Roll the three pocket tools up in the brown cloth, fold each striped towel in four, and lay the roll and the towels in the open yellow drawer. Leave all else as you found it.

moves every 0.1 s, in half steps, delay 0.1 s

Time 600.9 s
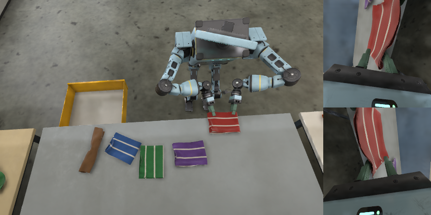C563 R583792381528539413502409459038e494750412 L612792381479540411498591541038e695741422

R500502496 L501502490
R501502497 L500502493
hold
hold
R500500500 L500500500
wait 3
R500502500500500500494 L500502500500500500494
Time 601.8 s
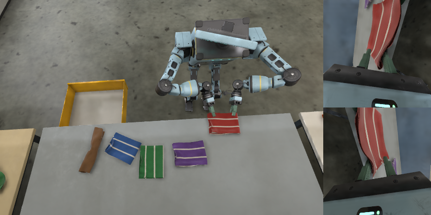C563 R583793380528539413502409459035e494750412 L613793380479540411498591541035e695741422

R498506501500500500486 L500506500500500500487
R499508503 L499508503
R499510503500500500493 L499510503500500500492
R500510504 L499510503
R500510504500500500493 L499510503500500500493
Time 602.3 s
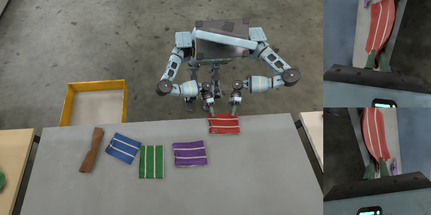C563 R583795381528539413502409459014e494751412 L613795380479540411498591541014e695743422

R500510504500500500494 L499510503500500500495
R499508503500500500495 L501508502500500500495
R501506502 L501506502
R500504500 Le496496498
L500502500
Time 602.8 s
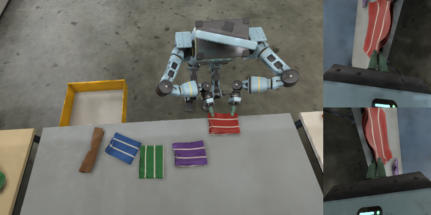C563 R583797381528539413502409460004e494753412 L613796381479540411498591541004e694744422

L500500500
R501490497504500500500 L501492497504500500500
R501480494509500499500e497474499 L500482493507500500500
R501468490509500499500e493464500 L501468490508500502500
R499460487509502499500e491462501 L501460487508500502500
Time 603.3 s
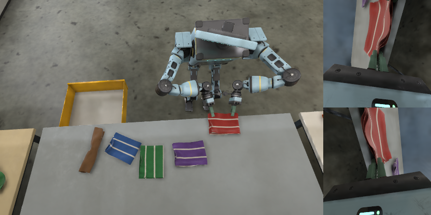C563 R583793380529543414502410455004e493749412 L613793379479543412498590544004e696740422

R500460486510502501500 L501460487509500499500
R500466488510500501500 L500466488509500499500
R500480493 L499480494
hold
L500500500
